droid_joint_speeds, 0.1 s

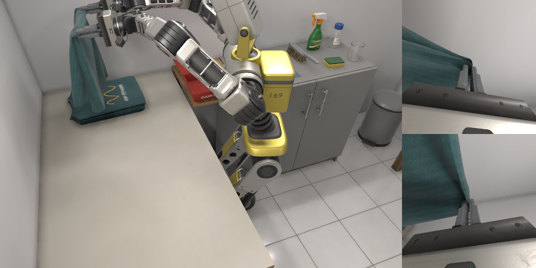R joints 113 54 -98 92 -134 30 -33, 662 -249 1259, 97 22 -9, 9 2 100, 4. L joints 132 -9 -121 73 54 -74 14, 615 -40 1260, 97 22 -9, 8 2 100, 7. Torso joints 393. Base. Camera 171 997 1748, 2 -73 -68, -100 -2 -1

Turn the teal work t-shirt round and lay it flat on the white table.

[-0.02, 0.09, -0.01, 0.02, 0.01, -0.04, -0.05, 0.98, -0.02, -0.02, 0.06, 0.01, -0.01, 0.06, -0.03, 0.93, 0.000, 0.000, 0.000, 0.00]
